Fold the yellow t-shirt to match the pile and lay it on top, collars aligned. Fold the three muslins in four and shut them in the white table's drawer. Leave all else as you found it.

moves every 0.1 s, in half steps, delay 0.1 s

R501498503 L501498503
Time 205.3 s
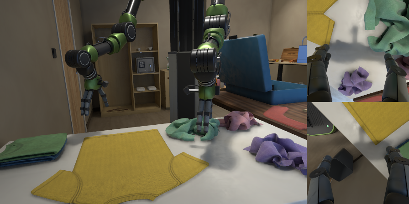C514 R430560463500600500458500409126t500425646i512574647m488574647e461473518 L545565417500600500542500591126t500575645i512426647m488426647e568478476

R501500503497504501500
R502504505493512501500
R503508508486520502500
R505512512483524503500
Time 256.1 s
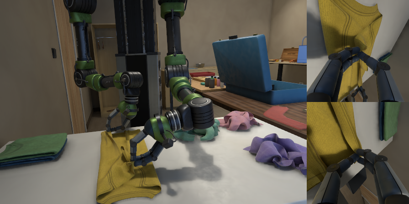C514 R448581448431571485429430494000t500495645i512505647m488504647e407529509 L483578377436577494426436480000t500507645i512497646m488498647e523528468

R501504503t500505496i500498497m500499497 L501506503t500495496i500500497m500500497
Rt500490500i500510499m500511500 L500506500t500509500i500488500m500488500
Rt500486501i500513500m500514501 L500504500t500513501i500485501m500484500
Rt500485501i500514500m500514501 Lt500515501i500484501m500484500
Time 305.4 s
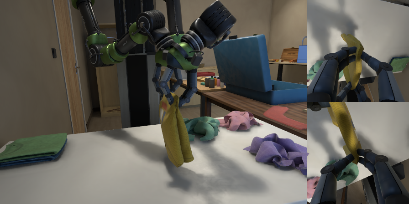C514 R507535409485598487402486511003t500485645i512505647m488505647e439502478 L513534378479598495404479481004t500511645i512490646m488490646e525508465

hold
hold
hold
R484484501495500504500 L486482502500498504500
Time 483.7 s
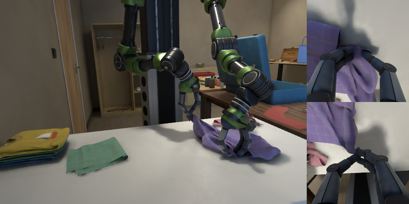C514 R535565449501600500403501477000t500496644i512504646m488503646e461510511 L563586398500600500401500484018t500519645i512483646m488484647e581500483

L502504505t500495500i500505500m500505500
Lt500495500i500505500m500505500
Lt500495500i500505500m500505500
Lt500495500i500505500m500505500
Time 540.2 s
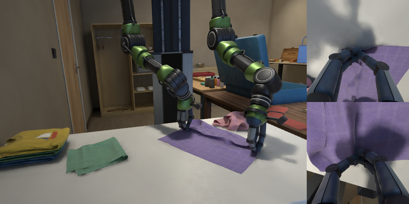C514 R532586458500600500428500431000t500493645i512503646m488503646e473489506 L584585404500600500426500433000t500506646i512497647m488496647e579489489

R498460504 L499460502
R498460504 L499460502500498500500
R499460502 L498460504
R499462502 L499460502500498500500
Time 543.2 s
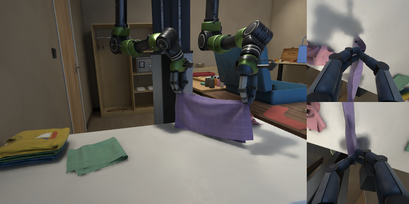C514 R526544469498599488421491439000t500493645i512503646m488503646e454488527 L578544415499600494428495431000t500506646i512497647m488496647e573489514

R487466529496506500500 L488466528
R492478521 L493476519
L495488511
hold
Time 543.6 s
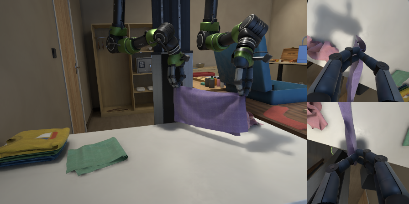C514 R524539473498599485419490442000t500493645i512503646m488503646e449487530 L576539419499600493428495431000t500506646i512497647m488496647e572488519

hold
hold
hold
hold
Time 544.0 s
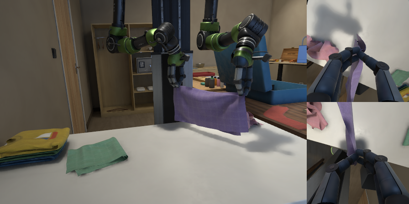C514 R524539473498599485419490442000t500493645i512503646m488503646e449487531 L576539419499600494428495431000t500506646i512497647m488496647e572488519

L499498502497500501500
hold
hold
L502500501
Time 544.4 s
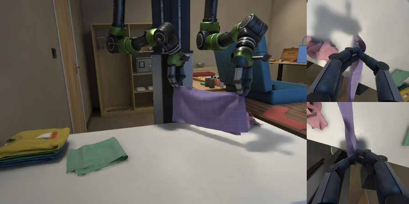C514 R524539473498599485419490442000t500493645i512503646m488503646e449487531 L576539419499600493428494431000t500506646i512497647m488496647e572488519

hold
hold
hold
hold
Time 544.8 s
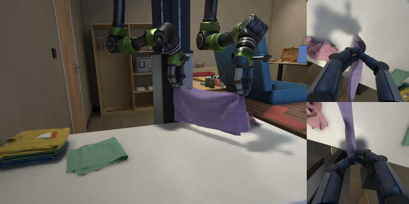C514 R524539473498599485419490442000t500493645i512503646m488503646e449487531 L576539419499600492428494431000t500506646i512497647m488496647e572488519

hold
hold
hold
hold
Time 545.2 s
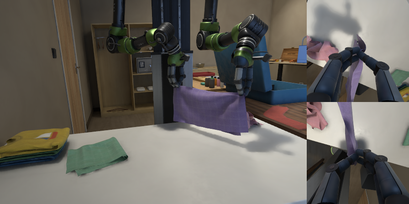C514 R524539473498599485419490442000t500493645i512503646m488503646e449487531 L576539419499600492428494431000t500506646i512497647m488496647e572488519

hold
hold
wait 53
R499502502 L499502502
R497518501 L500516500
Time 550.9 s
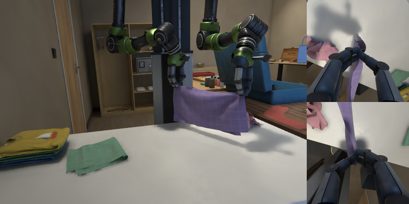C514 R524539473498599485419490442000t500493645i512503646m488503646e449487531 L576539419499600492428494431000t500506646i512497647m488496647e572488519

R496534500503500499500 L499530497501500498500
R492540498504500497500 L496538494
R488538492506500496500 L492538489502500496500
R478534482507500495500 L481534479505500496500
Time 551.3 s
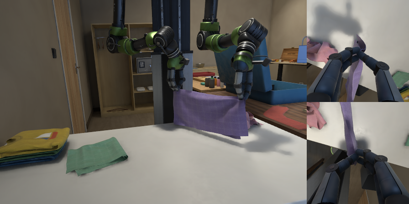C514 R524543473499599487419491442000t500493645i512503646m488503646e449487531 L576543418499600493428495431000t500506646i512497647m488496647e572488519

R468530470508500493500 L468530470508498493500
R460528464509500491500 L460528464509498491500
R457530460511498492500 L455528461509500491500
R456532459512496490500 L456530459509500491500
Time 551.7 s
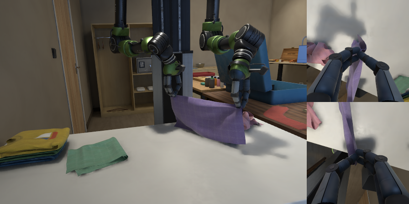C514 R519549468503600492419497441000t500493645i512503646m488503646e453487532 L572549413503600497428500430000t500506646i512497647m488496647e575489513

R457534460512494490500t500523487 L457532460509500491500
R457536460512494490500 L459536461510500489500
R457536460512494490500 L458536463512500490500
R457538460512496490500 L457538460512500490500
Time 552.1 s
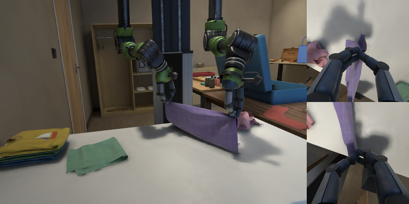C514 R511555461509600500421507439000t500493645i512503646m488503646e460488529 L564555406509600504429509431000t500506646i512497647m488497647e576490502

R456538462512496490500 L457538460512500490500
R458540463510500489500 L456538462513500488500
R458540463509504491500 L456538462514500487500
R458540463507506490500 L458540463514500487500
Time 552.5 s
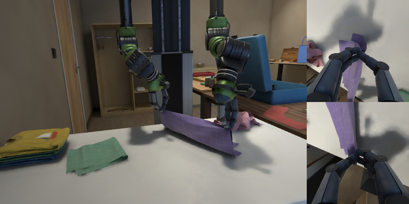C514 R504563454516598508423517438000t500494645i512503646m488503646e465489521 L557563399516598512430520432000t500506646i512497647m488497647e573489488

R459540466507506490500 L460540464514500487500
R461540467507506490500 L462540465511500488500
R463540467507506490500 L463538467507500490500
R465540467507502490500 L465536471498502495500
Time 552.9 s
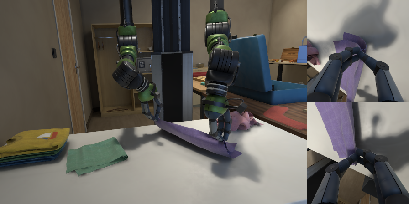C514 R497570447523597512422526442000t500494645i512503646m488503646e466490511 L549570392524595521432532434000t500506646i512497647m488497647e568485472

R468538470506496492500 L466534474489504499500
R470536471506494492500 L470534476481506502500
R471534474506494492500 L473534477479506503500
R472532475506494492500 L475532478480506503500
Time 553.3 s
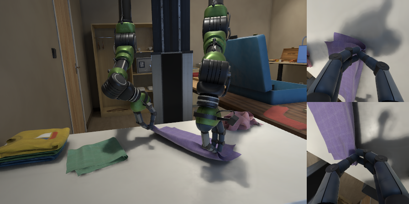C514 R491577441529594517425533443000t500494645i512503646m488503646e465488497 L543577386527595517431531434000t500506646i512497647m488497647e564481463

R475528478505494494500 L478528482482506504500
R484518487 L486518488487504503500
R493508496501498498500
R499500502 L497500501
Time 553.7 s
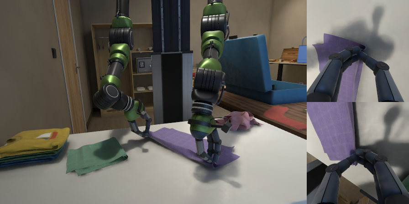C514 R486583437533592521428539442000t500494645i512503646m488503646e463484483 L539583382526597505429523434000t500506646i512497647m488497647e562480461

hold
hold
hold
hold
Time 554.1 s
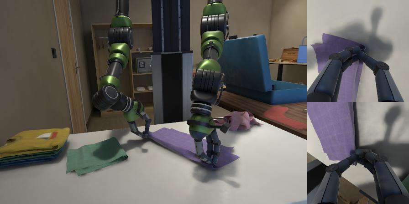C514 R486583437533592521429539442000t500494645i512503646m488503646e462484482 L539583382525597504429522434000t500506646i512497647m488497647e562480461

hold
hold
hold
hold
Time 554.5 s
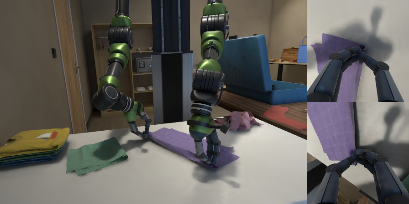C514 R486583437533592521429539442000t500494645i512503646m488503646e462484482 L539583382525597504429522434000t500506646i512497647m488497647e562480461

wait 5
Rt500517490i500487493m500487493 Lt500480488i500514492m500515492
Rt500503497i500500498m500501498 Lt500496495i500500497m500500497
Rt500489500i500513500m500513500 Lt500511499i500488499m500488499
Rt500485501i500514500m500514500 Lt500515501i500484501m500487500
Rt500485502i500515501m500515501 Lt500516502i500484501m500484501
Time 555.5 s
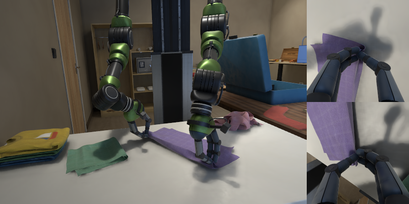C514 R486583437533592521429539442000t500492643i512506646m488507645e462484482 L539583382525597504429522434000t500508644i512494645m488494645e562480461

Rt500493501i500508501m500508501 Lt500508501i500491501m500491501
Lt500502500i500497500
Lm500499500
hold
hold
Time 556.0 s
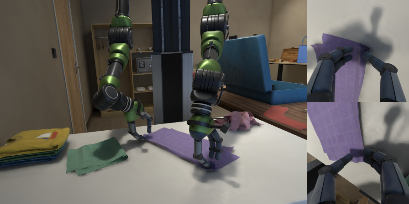C514 R486583437533592521429539442024t500479645i512520647m488520647e462484482 L539583382525597504429522434025t500522646i512480646m488480646e562480461

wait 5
R496494495503502504500 L497492496503498508500
R489490490504502509500 L491484491505496516500
R487482486504504513500 L488476489507494522500
R487476486503506517500 L488470494505494521500
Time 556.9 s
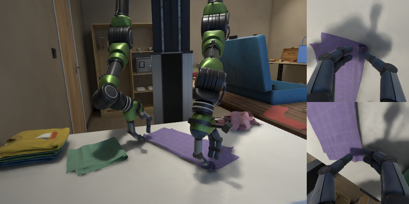C514 R485582436530593522427538443024t500479645i512520647m488520647e462484481 L538581381520598507428519433025t500522646i512480646m488480646e562479461

R489464490495512518500 L487464500500496518500
R490454493489516521500 L485456508493498514500
R495442497484518523500 L486448513486500513500
R498436499482518522500 L488444519483500511500
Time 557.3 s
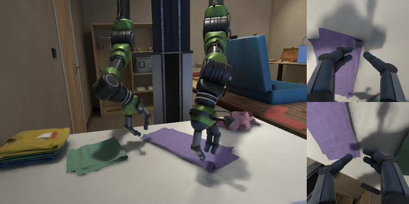C514 R482576433520596517419527448024t500479645i512520647m488520647e464486489 L535575381509599506428511431025t500522646i512480646m488480646e565481464

R504434502483516520500 L494440521480502512500
R510436503486514518500 L500440522479502514500
R515438505489512517500 L505442525481502515500
R519442507490510515500 L509442527481500515500
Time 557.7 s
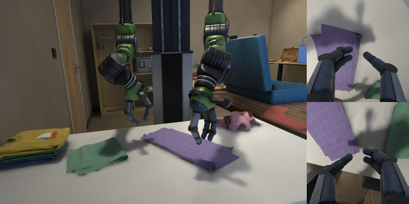C514 R483564433509599506412511454024t500479645i512520647m488520647e465489504 L534564384501600494427496431025t500522646i512480646m488480646e569487478

R522446509491510513500 L511444531482500513500
R523450507492508512500 L512448529483500511500
R515466505494506508500 L510466521
R507484504
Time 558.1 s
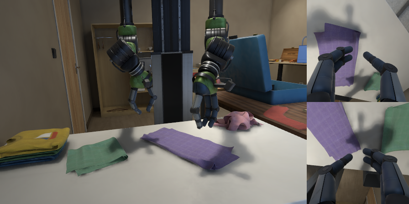C514 R487555434501600500409501459024t500479645i512520647m488520647e466490512 L535555389493598483428483433025t500522646i512480646m488480646e573489492

L501496503
hold
hold
L504500506501508498500
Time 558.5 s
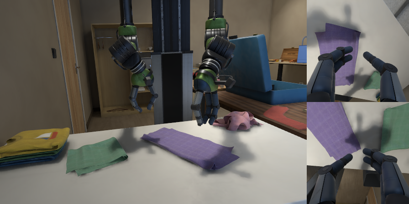C514 R487554434500600500408500460024t500479645i512520647m488520647e466490513 L535554389492598482428482433025t500522646i512480646m488480646e574489494

L508502511502518496500
L511504514501524494500
L511506514501526494500
L511508514502528492500
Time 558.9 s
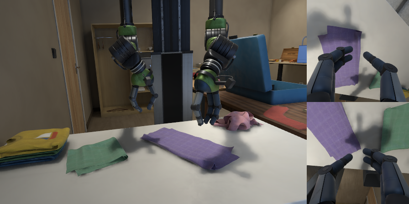C514 R487554434500600500408500460024t500479645i512520647m488520647e466490513 L537554391493598483421485441025t500522646i512480646m488480646e574489494

L512508515504528493500
L515510514504530493500
L514510516504532493500
L515512519505534491500
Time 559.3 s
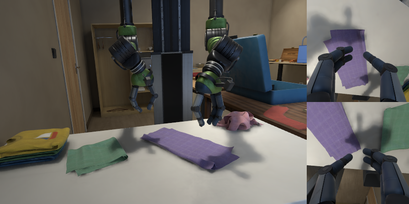C514 R487554434500600500408500460024t500479645i512520647m488520647e466490513 L539556393495599486411489456025t500522646i512480646m488480646e574489493

L517512520505534491500
L519512521503534490500
L520514519503534490500
L519514521505536491500
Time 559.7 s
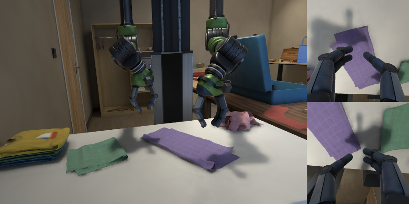C514 R487554434500600500408500460024t500479645i512520647m488520647e466490513 L542559396498599489403495475025t500522646i512480646m488480646e574489491

L520514519505536491500
L521514520504538493500
L524516523505538496500
L526516524505538498500
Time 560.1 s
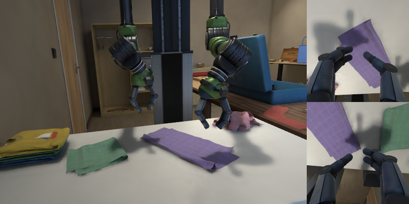C514 R487554434500600500408500460024t500479645i512520647m488520647e466490513 L546561400501600491400501498025t500522646i512480646m488480646e574489489

L528516525505538498500
L530518524505538498500
L530518524505536498500
L528518523505536498500
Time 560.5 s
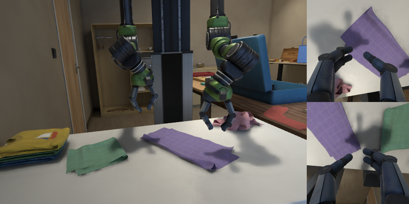C514 R487554434500600500408500460024t500479645i512520647m488520647e466490513 L551565404500600494402501522025t500522646i512480646m488480646e574489487

L527518523505536498500
L528520521505534498500
L524522519504534500500
L520524517504532500500
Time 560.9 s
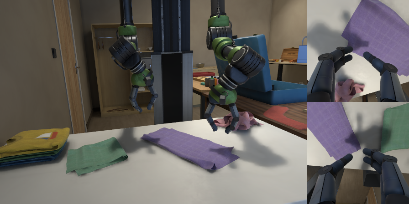C514 R487554434500600500408500460024t500479645i512520647m488520647e466490513 L556569408500600497410501543025t500522646i512480646m488480646e575488485

L517526515504532500500
L514528512504530497500
L511532510503528499500
L507536508501526498500
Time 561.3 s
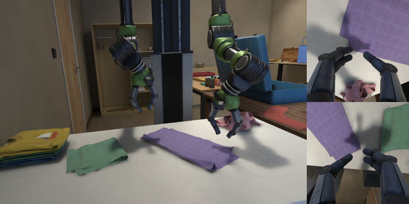C514 R487554434500600500408500460024t500479645i512520647m488520647e466490513 L559574410500600500420500560025t500522646i512480646m488480646e575488481

L505538507500524500500
L502528505500516500500
L501514503500508500500
hold
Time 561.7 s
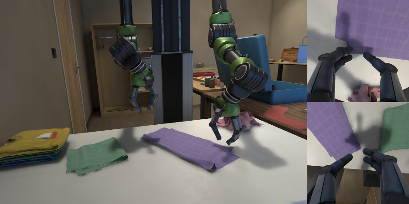C514 R487554434500600500408500460024t500479645i512520647m488520647e466490513 L560580411500600500428500570025t500522646i512480646m488480646e575486477

hold
hold
L501508503
L501516503
L503524504
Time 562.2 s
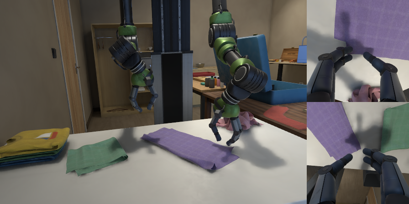C514 R487554434500600500408500460024t500479645i512520647m488520647e466490513 L560581411500600500428500570025t500522646i512480646m488480646e575486476

L503524504
hold
L501506503
hold
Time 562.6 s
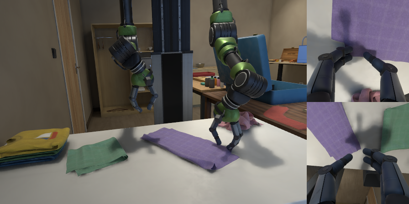C514 R487554434500600500408500460024t500479645i512520647m488520647e466490513 L560585411500600500428500570025t500522646i512480646m488480646e575486474

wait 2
L499502502
hold
L499504502
L499504502
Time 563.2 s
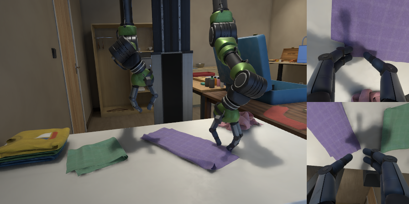C514 R487554434500600500408500460024t500479645i512520647m488520647e466490513 L560585411500600500428500570025t500522646i512480646m488480646e575485473

L501506503
L501504503
hold
hold
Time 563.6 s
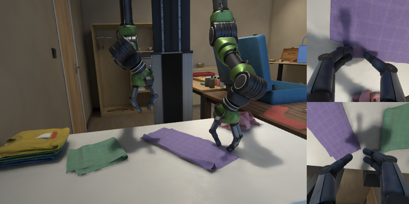C514 R487554434500600500408500460024t500479645i512520647m488520647e466490513 L560586411500600500428500570025t500521645i512480646m488480646e575485473

Lt500496500i500504500m500504500
L499502502t500495500
L498504504t500495500i500505500m500504500
L497504505t500495500i500505500m500504500
L497502505t500495500m500504500
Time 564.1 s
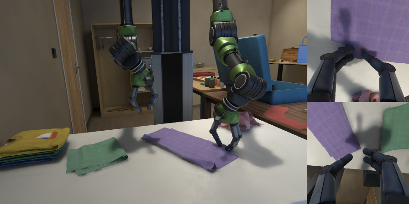C514 R487554434500600500408500460024t500479645i512520647m488520647e466490513 L560586411500600500428500570016t500517645i512484646m488484646e575485472

L497502505t500495500i500505500m500504500
L499504506t500495500i500505500m500504500
Lt500495500i500505500m500504500
Lt500496500i500505500m500504500
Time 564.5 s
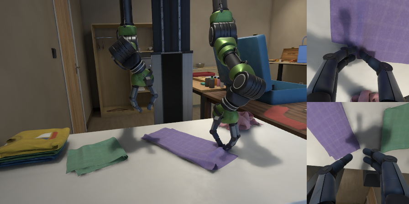C514 R487554434500600500408500460024t500479645i512520647m488520647e466490513 L560586412500600500428500570006t500511645i512489646m488488646e575485473

Lt500496500i500505500m500504500
Lt500496500i500505500m500505500
Lt500496500i500505500m500505500
Lt500495500i500505500m500505500
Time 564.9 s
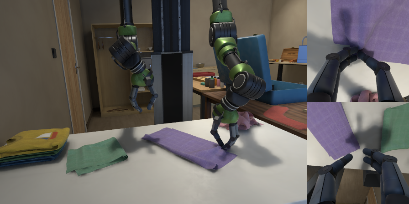C514 R487554434500600500408500460024t500479645i512520647m488520647e466490513 L560586412500600500428500570000t500507646i512493647m488493647e575485473

L500504504t500500499i500501500m500506500
L500504504t500500499m500507499
Lt500490495i500509496m500508496
Lt500480491i500515493m500513493
Lt500474485i500520489m500518489
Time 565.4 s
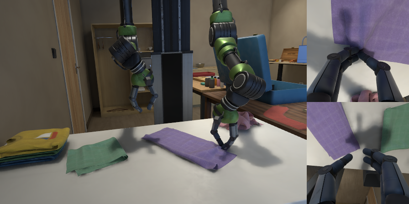C514 R487554434500600500408500460024t500479645i512520647m488520647e466490513 L560586412500600500428500570000t500507645i512495647m488496647e575485473

hold
Lt500477486i500519490
Lt500481489m500515492
hold
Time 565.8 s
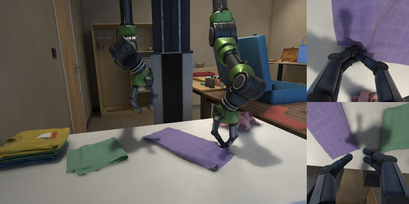C514 R487554434500600500408500460024t500479645i512520647m488520647e466490513 L560586412500600500428500570000t500501643i512498645m488499645e575485473

hold
Li500516492
L499492502
L499478502
L498468499
L496462498
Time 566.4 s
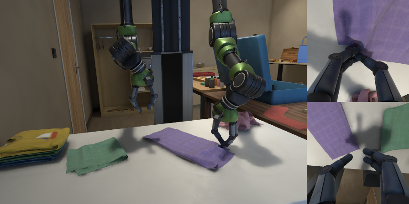C514 R487554434500600500408500460024t500479645i512520647m488520647e466490513 L560584412500600500428500570000t500501643i512498645m488499645e575486474

L496462495500498500500
L492464494498496499500t500482489
L490466493500492500500
L488466489500492500500
